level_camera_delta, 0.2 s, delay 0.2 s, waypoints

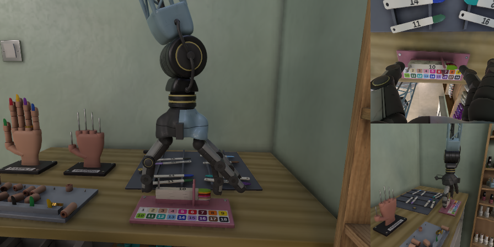R -6 228 475, 0 100 -1, 100 0 -7, 137, tips 0 -81 177, 30 125 156, 0 79 179, -30 125 156. Base. Camera 284, 0 18 98, 100 0 0

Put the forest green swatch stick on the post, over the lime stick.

R490480540500486500494t500501500i500500501m500498499r500500500 B501500500
